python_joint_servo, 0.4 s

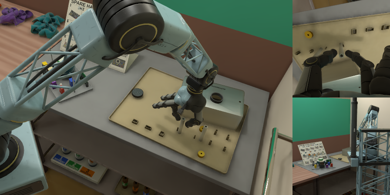R joints 20 43 26 101 -22 43 -101, 734 -5 944, -2 5 -100, -45 89 5, 24, tips 0 -25 176, 30 125 157, 0 22 178, -30 125 157. Torso joints 551. Base. Camera 196 -561 1823, 37 59 -72, 89 -44 9
arm.servo_j([0.356, 0.744, 0.451, 1.755, -0.376, 0.755, -1.765])
arm.gripper.move(0.024)
arm.move_thumb(0.000, -0.025, 0.176)
arm.move_index(0.030, 0.125, 0.157)
arm.move_middle(0.000, 0.022, 0.178)
arm.move_ring(-0.030, 0.125, 0.157)
torso.move(0.551)
base.move(0.000, 0.000, 0.000)

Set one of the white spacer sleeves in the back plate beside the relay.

arm.servo_j([0.356, 0.743, 0.452, 1.756, -0.375, 0.755, -1.765])
arm.gripper.move(0.014)
arm.move_thumb(0.000, -0.020, 0.176)
arm.move_index(0.030, 0.125, 0.158)
arm.move_middle(0.000, 0.017, 0.178)
arm.move_ring(-0.030, 0.125, 0.158)
